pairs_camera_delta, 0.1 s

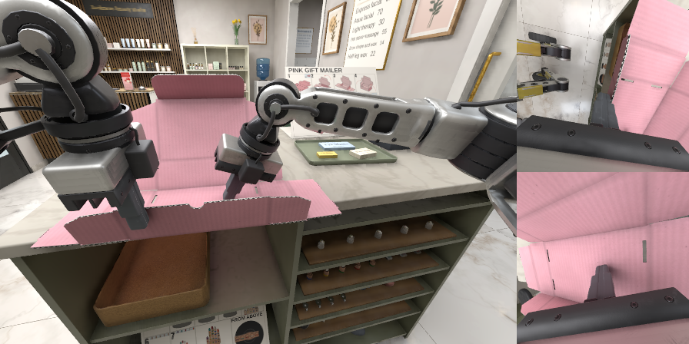R -60 47 404, -44 73 53, 88 22 42, 0. L -169 66 276, -2 83 56, -17 -55 81, 0. Base. Head -12 27. Camera 1121, 0 -89 -45

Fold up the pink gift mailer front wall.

R: position x=+1 y=+9 z=+2 rotation rx=-0.6 ry=+0.3 rz=-0.9 grip=+1 | L: position x=-4 y=+21 z=-22 rotation rx=-5.5 ry=+13.4 rz=+6.8 grip=+1 | base forward=+0 left=+0 turn_left=+0.0
